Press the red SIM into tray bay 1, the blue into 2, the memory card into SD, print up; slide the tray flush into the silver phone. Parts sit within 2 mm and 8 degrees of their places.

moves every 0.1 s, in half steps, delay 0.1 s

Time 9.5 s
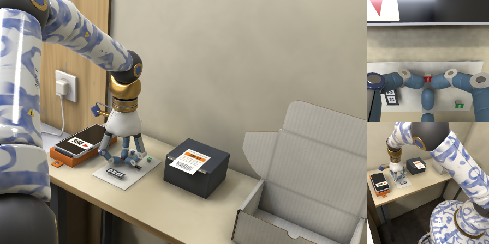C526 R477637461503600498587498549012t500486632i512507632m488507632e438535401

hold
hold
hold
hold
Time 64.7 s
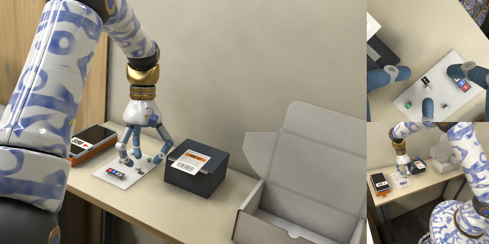C526 R488627448505596472406514531058t500465639i533519639m468519639e464528397

R497508493499572503500t500496501
R492506497498572501500t500499500
R492506497500568500500t500501500
R494506496500556500500
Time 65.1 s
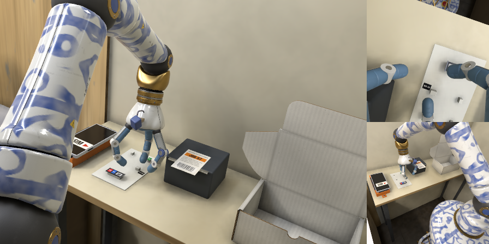C526 R486629447490596473434514574060t500462639i533519639m468519639e465529398

R498504496498540501500
R500504500498522501500
R500502500
hold
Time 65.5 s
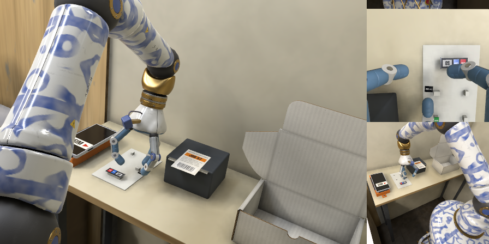C526 R486630447485595474449515585059t500462639i533519639m468519639e466529398

hold
R501512502
R503522501
R503522501
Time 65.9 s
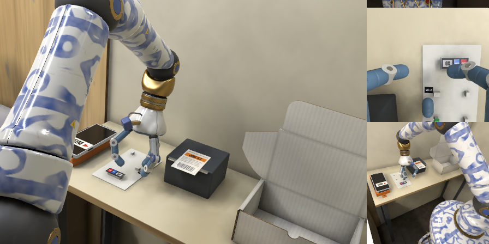C526 R486632447485595474449515585059t500462639i533519639m468519639e467530399

R500514500
hold
R500502500
hold
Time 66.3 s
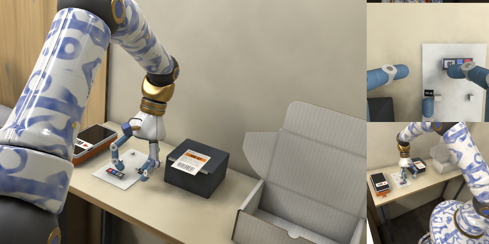C526 R486634447485595474449515585059t500462639i533519639m468519639e467531400

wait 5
R501500497
R500500496
R497500493
R497500493
R497500493
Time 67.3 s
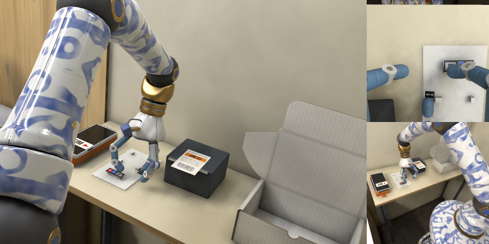C526 R486634446485596474449515585059t500462639i533519639m468519639e467530399

R497500493
R496500491
R496500491m499500500
R497500493
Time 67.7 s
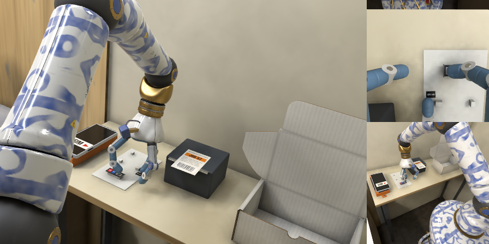C526 R485634444485596474449515585059t500462639i533519639m468519639e466529398

R497500493
R497500493
R497500493m500500501
R497500493
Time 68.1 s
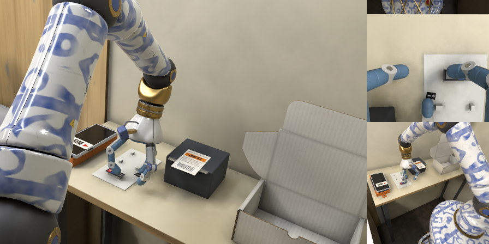C526 R484634443485596474449515585060t500462639i533519639m467519639e466528397

R497500490
R497500490
hold
Rm501500500
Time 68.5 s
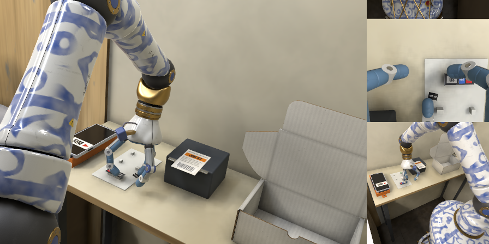C526 R484634441485596475449515585060t500462639i533519639m467519639e466527396

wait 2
R501500502
R502498504
R502494504
R501488502
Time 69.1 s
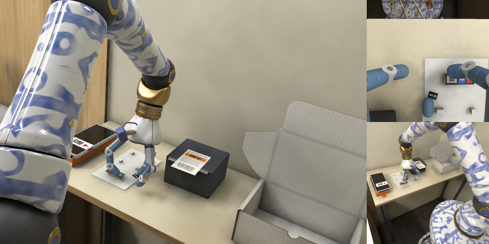C526 R484634442485595474449515585059t500462639i533519639m468519639e466527397

R500478500
R500472500
R500480500
hold
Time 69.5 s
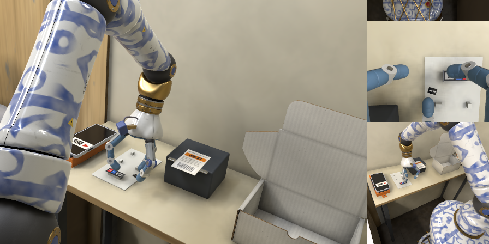C526 R484629442485596474449515585059t500462639i533519639m468519639e465526395

hold
hold
R499496503504486498500t500504496i495497494m504497494
R499494507506470499500t500511493i490494494m509494493
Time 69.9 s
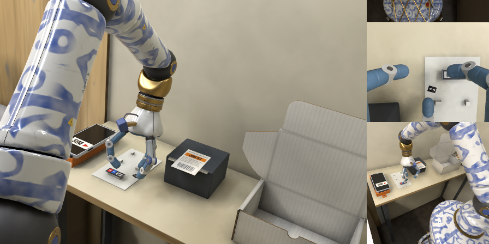C526 R484629442486596475446514583056t500464638i531518637m469518638e465525395

R499498512512452501500t500511494i490494495m510494495
R501506515514438502500i491495498m509495498
R499510516517432503500t500503499i490495499m509495499
R499512516517432503500t500502500i495498500m505497500
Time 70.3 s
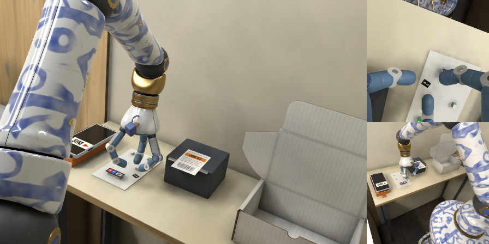C526 R484630445494598480417506555031t500474632i519511633m481511633e466524393

R501512515516432501500t500503500i496498500m504497500
R501514515518432500500t500504500i497498500m504498500
R500516513519432502500t500506500
R501514511517434503500m502499500e510490489
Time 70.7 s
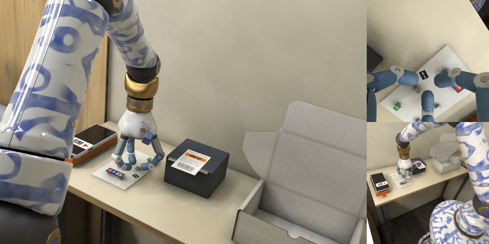C526 R484633449500600491400501508021t500479633i515509633m486508633e468522391

R502512508513446500500t500505500
R500510504509460500500t500501499i497498498m503498498
R500506500504478500500t500504497i493496495m507496495
R500502500t500501500i501500500m499500500
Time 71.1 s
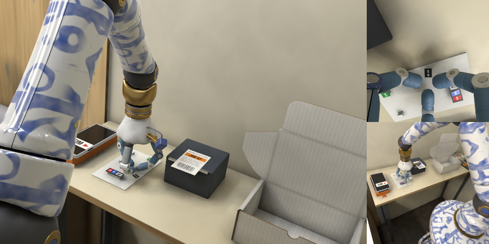C526 R484635450501600498403500477012t500483631i511507631m489506631e469521390

hold
Ri504502503
hold
R500508500503500501500
